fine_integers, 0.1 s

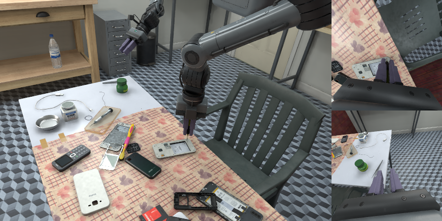R 455 -264 120, 77 28 -57, 35 -94 0, 22. L 409 315 48, 0 0 -100, -85 53 0, 10. Base. Camera 782 882 579, -37 -74 -56, -91 41 5
45472,-26411,12011,-26102,-4732,-13570,2200,40911,31515,4839,15271,-27446,55,975,0,0,0

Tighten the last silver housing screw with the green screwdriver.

45394,-26472,12005,-26089,-4753,-13567,2200,40778,31454,4688,15256,-27416,14,0,0,0,0
